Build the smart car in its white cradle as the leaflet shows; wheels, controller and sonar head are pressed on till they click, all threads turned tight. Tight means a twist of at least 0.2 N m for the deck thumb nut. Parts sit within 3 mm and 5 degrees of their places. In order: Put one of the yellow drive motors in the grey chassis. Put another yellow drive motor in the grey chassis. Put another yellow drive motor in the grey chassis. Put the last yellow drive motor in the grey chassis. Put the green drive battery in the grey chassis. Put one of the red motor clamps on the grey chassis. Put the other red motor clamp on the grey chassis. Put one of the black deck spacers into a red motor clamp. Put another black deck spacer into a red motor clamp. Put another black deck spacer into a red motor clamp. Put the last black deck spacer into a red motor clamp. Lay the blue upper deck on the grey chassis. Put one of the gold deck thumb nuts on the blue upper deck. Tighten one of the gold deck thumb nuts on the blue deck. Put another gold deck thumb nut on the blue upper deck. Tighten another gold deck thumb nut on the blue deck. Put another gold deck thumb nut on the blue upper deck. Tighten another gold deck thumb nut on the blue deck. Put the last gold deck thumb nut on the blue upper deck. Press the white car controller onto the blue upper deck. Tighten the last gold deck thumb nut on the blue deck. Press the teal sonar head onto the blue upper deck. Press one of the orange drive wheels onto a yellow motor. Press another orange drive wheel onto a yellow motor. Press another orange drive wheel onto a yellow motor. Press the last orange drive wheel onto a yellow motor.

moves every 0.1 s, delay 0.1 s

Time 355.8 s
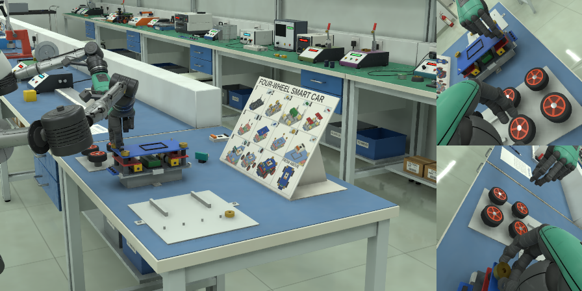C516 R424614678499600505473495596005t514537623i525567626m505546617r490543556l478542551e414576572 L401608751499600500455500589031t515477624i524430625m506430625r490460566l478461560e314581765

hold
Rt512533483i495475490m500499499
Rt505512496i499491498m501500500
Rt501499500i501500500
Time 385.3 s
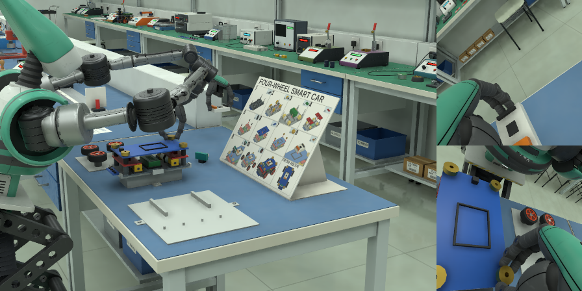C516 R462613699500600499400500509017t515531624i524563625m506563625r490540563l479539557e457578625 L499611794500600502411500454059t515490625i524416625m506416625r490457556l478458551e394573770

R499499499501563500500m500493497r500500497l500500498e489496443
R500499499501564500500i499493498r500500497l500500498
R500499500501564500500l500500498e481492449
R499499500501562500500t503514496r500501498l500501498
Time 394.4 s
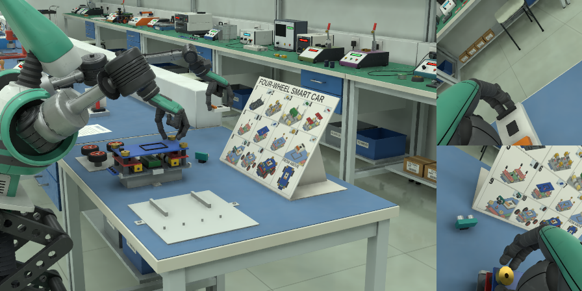C516 R462613698500600498598500520026t514526624i524567625m507568625r490540557l478541551e445551612 L499611794500600502411500454059t515490625i524416625m506416625r490457556l478458551e394573769

R500499499501440500500t501499501l501499506e496533454
R500500499501443501500i499501500r500500502
R500500500501446501500t500499500r500500502l501499504
R501500500501448501500r500500502l500500502
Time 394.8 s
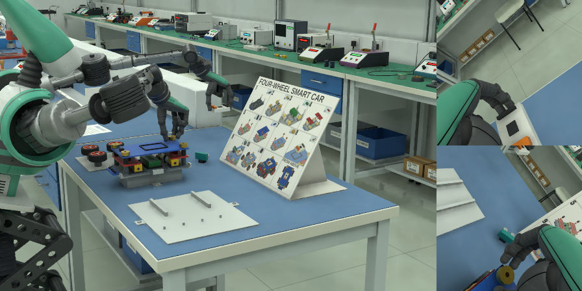C516 R462614698500600498552502585029t515525625i524569625m507569625r490540562l479540558e444564593 L499611794500600502411500454059t515490625i524416625m506416625r490457556l478458551e394573770

R501499500501448500500r500500502l500500501e510525504
R501499500500447501500r500500502
R501500500500443501500r500500502
R501500500500439501500
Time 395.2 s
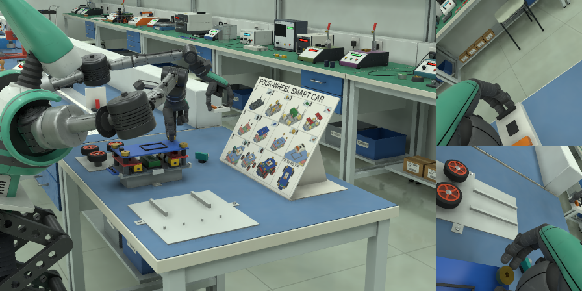C516 R462614698501600498482502598030t515524624i523569625m507569625r490540565l479539559e447573594 L499611794500600502411500454059t515490625i524416625m506416625r490457556l478458551e394573770

R500500500500436501500
R499500501500436501500e516504553
R499500501500436501500
R500500501499438500500e507498558
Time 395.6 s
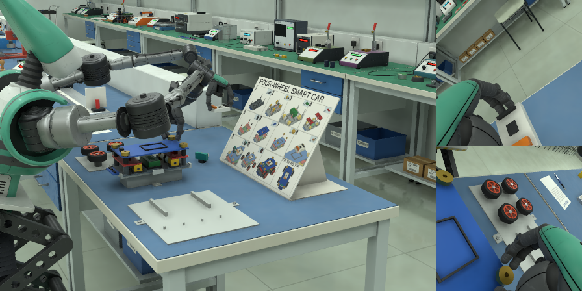C516 R462613698500600500413500550030t515524624i523569625m507569625r490540566l479539559e455577610 L499611794500600502411500454059t515490625i524416625m506416625r490457556l478458551e394573770

R500500500499457500500
hold
hold
hold
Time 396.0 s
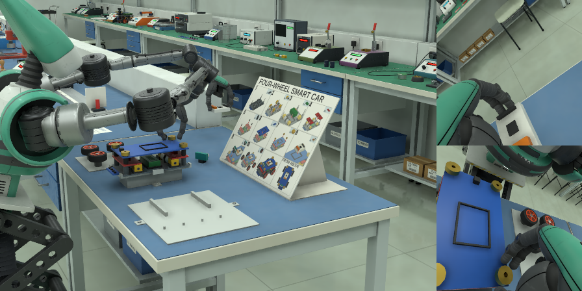C516 R462614698499600500400499503030t515524624i523569625m507569625r490540566l479539559e457577626 L499611794500600502411500454059t515490625i524416625m506416625r490457556l478458551e394573770

hold
R499500501t500504500i500495500m500495500
R498500501
Ri500495500m500495500
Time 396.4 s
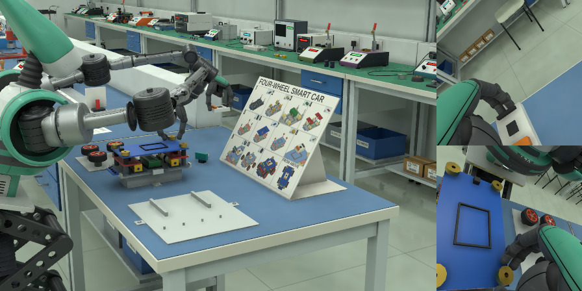C516 R462614698500600499400500503025t515526624i523567625m507567625r490540566l479539559e457577626 L499611794500600502411500454059t515490625i524416625m506416625r490457556l478458551e394573770

Rt500503500i500496500m500496500
Ri500499500m500499500
R500500500500504500500t501508498i500497499m500498499r500500498l500500498
R500500500500524500500t501511497i499496498m499497498r500500497
R499500499500547499500m499496498r500500497l501500497e496499457
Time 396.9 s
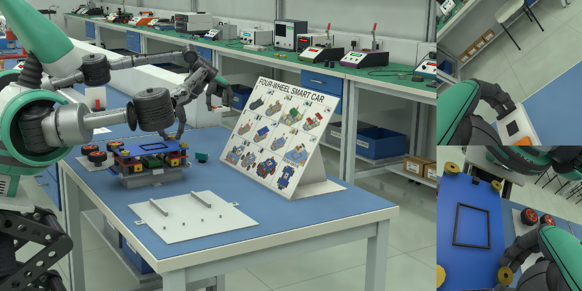C516 R462614699500600499400500505020t515528624i523563625m507563625r490540566l479539559e457577626 L499611794500600502411500454059t515490625i524416625m506416625r490457556l478458551e394573770

R499499499500560499500t501511497i499494498m500494498r500500497
R499499499501563500500t502512497m500494498r500500497l501501498e486495442
R499500499501564500500t503513497i499493499m500493498r500500497l500500498
R499499499501564499500t504515496i499493498m500492497r500500497l500500498
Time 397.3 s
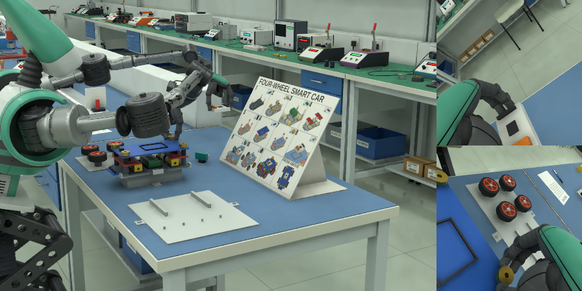C516 R462614698500600498429502570017t513530624i523562625m506562625r490540561l479540556e454577607 L499611794500600502411500454059t515490625i524416625m506416625r490457556l478458551e394573770

R498499500501560499500i499492498l500500498e482490464
R498499500501556499500r500501497l500501498 Lt502482498i498509500m500509499
R498499500501554500500l500501498
R499500500501554499500e493482497
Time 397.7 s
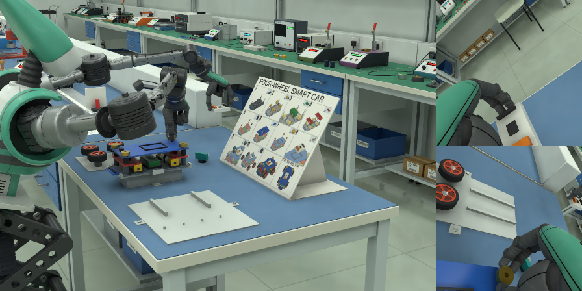C516 R462614698500600498505502600016t514531624i524562625m506562625r491540558l479540553e447573593 L499611794500600502411501454059t515490625i524416626m506416625r490457556l478458551e394573769

R499499500500554499500r499501499l500501499
R499499500499556499500
R499499501499558499500e506470536
R499499501500561499500t505514496r500502499e505467550
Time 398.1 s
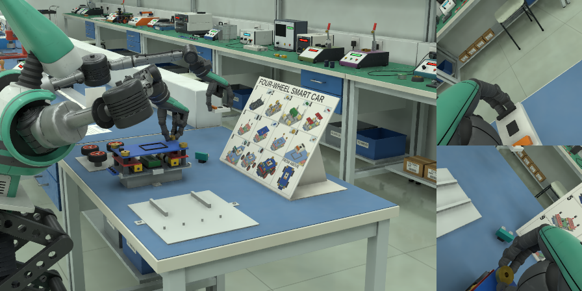C516 R462614698499600499572502570016t514531624i524562625m506562625r490541557l478541552e446565595 L499611794500600502411500454059t516490625i523416626m506416625r490457556l478458551e394573770

R499499501500563499500 Lt500482498i500509499
R500499501499564499500e501474563
R500499501498564499500
R500499501498564499500e492480561
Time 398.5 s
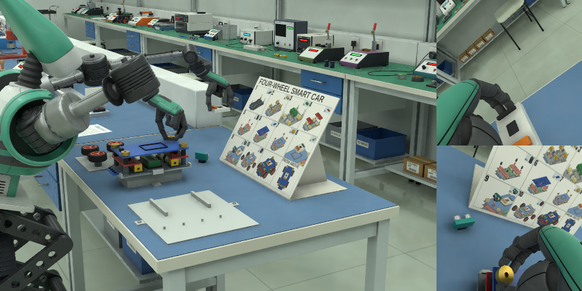C516 R462614698499600500600501492016t514531624i524562625m506562625r490543556l478542551e448554615 L499611794500600502411500454059t516490625i523416625m506416625r490457556l478458551e394573770

R500499501499561499500e484477554
R500498501499540499500e484480536
R500499501499517499500 Lt499483498i499508500
R500499500499503500500
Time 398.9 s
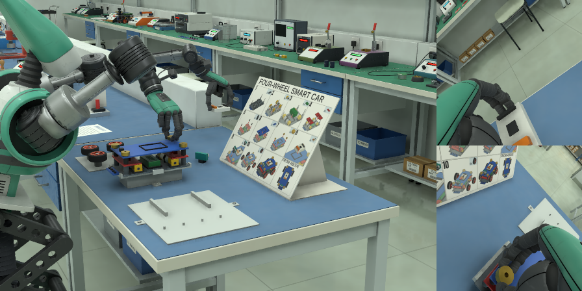C516 R462614699500600499566499425016t514531624i524562625m506562625r490543556l478542551e444546635 L499611794500600502411500454059t515490625i523416625m506416625r490457556l478458551e394573769

hold
hold
Rt502508498i499496499m500496499 Lt501482498
R500499500500501500500t499500500i500499500m500499500
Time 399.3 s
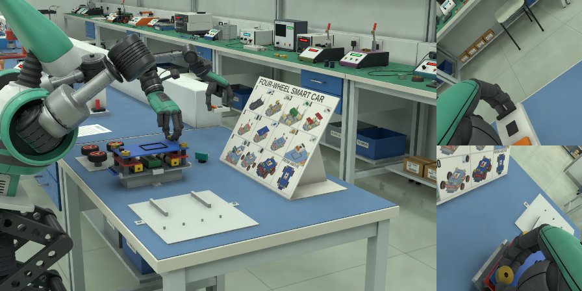C516 R462614699500600499564499423016t515530624i524562625m506562625r490543556l478542551e443546636 L499611794500600502411500454059t514490624i523416626m506416625r490457556l478458551e394573769

Rt500499500i500501500m500501500
R500499500500496500500t500499500i500502500m500502500
R500499500500475500500t501498500i500502500
R500499500500452500500t501498500i500503500m500502500e501498464
